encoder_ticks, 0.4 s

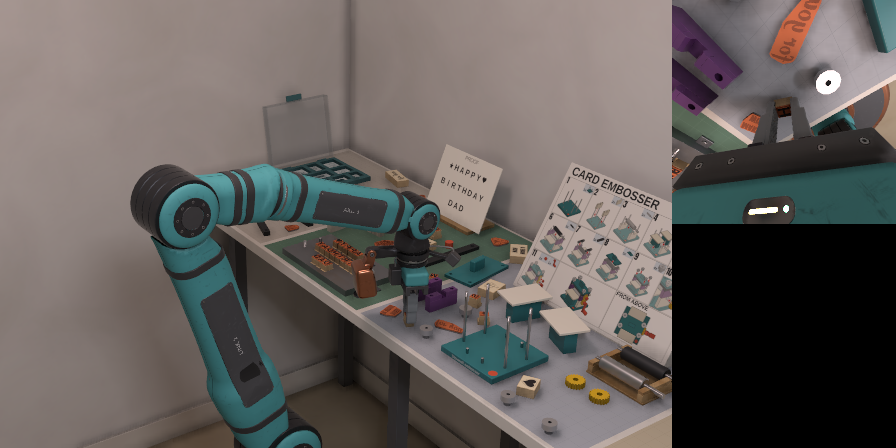R joints 19 -23 135 0 69 -152, 375 -110 824, 0 0 -100, -73 -68 0, 19. Camera -1311 -1061 1904, 75 51 -41, 56 -83 0
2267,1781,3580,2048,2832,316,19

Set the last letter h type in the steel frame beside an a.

2254,1771,3535,2048,2888,346,0
